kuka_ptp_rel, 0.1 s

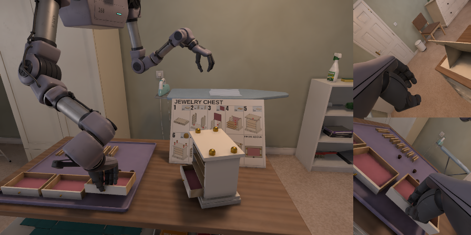R joints 0 27 67 59 -91 -128, 265 -408 889, 0 0 -100, -37 93 0, 0, tips 15 38 124, 21 54 126, 5 53 124, -11 50 122, -29 49 110. L joints -3 8 129 6 -83 0, 447 300 1191, 10 6 -99, -99 8 -10, 25, tips 15 -27 124, 22 -67 125, 5 -66 125, -13 -67 122, -32 -68 110. Torso joints 734. Base. Camera 693 -829 1329, -33 88 -35, 94 34 -2

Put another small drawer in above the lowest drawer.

R: PTP_REL {A1 -0.82, A2 0.87, A3 2.61, A4 2.37, A5 1.47, A6 4.79}
L: PTP_REL {A1 -0.01, A2 0.07, A3 0.01, A4 0.04, A5 0.00, A6 0.04}
L: GRIP(24.8)
